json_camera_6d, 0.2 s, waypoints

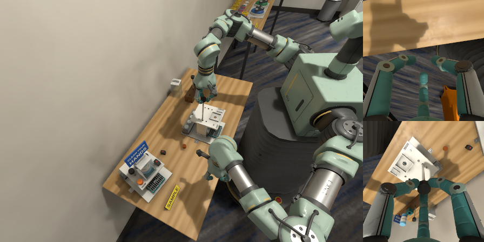R 104 -104 792, 5 62 78, -97 -16 20, 20, tips 0 -17 146, 16 9 146, -16 10 146. L 153 237 745, 7 61 79, 9 -79 60, 34, tips 0 25 147, 22 -12 147, -22 -13 147. Base. Camera 884, -7 -61 -79
{"right": {"position": [0.104, -0.104, 0.792], "rotation": [-0.253, 0.763, -0.595, -0.966, -0.165, 0.199], "gripper": 0.020, "thumb": [0.000, -0.017, 0.146], "index": [0.016, 0.009, 0.146], "middle": [-0.016, 0.010, 0.146]}, "left": {"position": [0.153, 0.237, 0.745], "rotation": [-0.993, -0.028, 0.116, 0.093, -0.794, 0.601], "gripper": 0.034, "thumb": [0.000, 0.025, 0.147], "index": [0.022, -0.012, 0.147], "middle": [-0.022, -0.013, 0.147]}, "base": [0.000, 0.000, 0.000]}

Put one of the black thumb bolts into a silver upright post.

{"right": {"position": [0.104, -0.101, 0.795], "rotation": [-0.253, 0.764, -0.594, -0.966, -0.165, 0.199], "gripper": 0.005, "thumb": [0.000, 0.002, 0.135], "index": [-0.009, -0.006, 0.129], "middle": [0.009, -0.005, 0.130]}, "left": {"position": [0.154, 0.237, 0.745], "rotation": [-0.993, -0.029, 0.116, 0.093, -0.794, 0.601], "gripper": 0.034, "thumb": [0.000, 0.025, 0.147], "index": [0.022, -0.012, 0.147], "middle": [-0.022, -0.013, 0.147]}, "base": [0.000, 0.000, 0.000]}
